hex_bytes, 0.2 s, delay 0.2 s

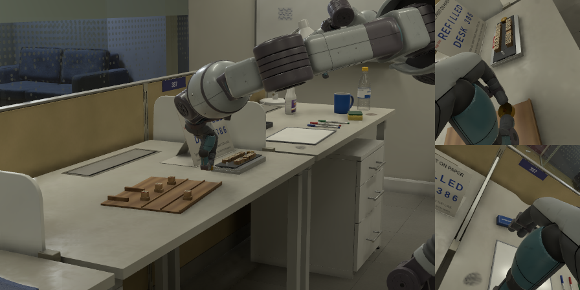R 331 268 2579, 0 100 0, -81 0 59, 119, tips 21 -14 152, 30 130 154, 6 130 155. L -31 502 2049, -1 100 -1, -15 -1 -99, 9, tips 24 -36 133, 26 -77 135, 9 -55 79. Base. Camera 555, 0 20 98, 100 0 0

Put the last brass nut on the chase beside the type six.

8008008008008008000008008008008008008008008008008726DD7E17F87F35E4FFF800800800800800800800800800800800800
